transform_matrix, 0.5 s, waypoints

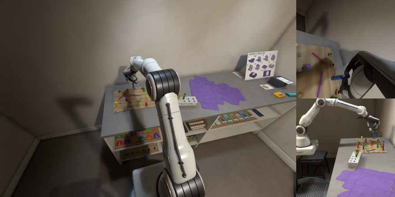R 849 75 951, 22 -27 -94, 80 60 1, 3, tips 24 48 154, 26 79 157, 9 64 89, -14 60 80, -31 59 72. Base. Camera 23 137 1519, 70 -17 -69, -24 -97 0
matrix: -0.555 0.803 0.216 0.849 0.757 0.596 -0.270 0.075 -0.346 0.014 -0.938 0.951; gripper: 0.003; thumb: 0.024 0.048 0.154; index: 0.026 0.079 0.157; middle: 0.009 0.064 0.089; ring: -0.014 0.060 0.080; little: -0.031 0.059 0.072
base: 0.000 0.000 0.000

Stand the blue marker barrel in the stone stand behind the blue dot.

matrix: -0.472 0.864 0.178 0.762 0.812 0.504 -0.294 -0.100 -0.344 0.006 -0.939 0.985; gripper: 0.000; thumb: 0.025 0.053 0.152; index: 0.027 0.074 0.154; ring: -0.014 0.061 0.079; little: -0.030 0.059 0.072
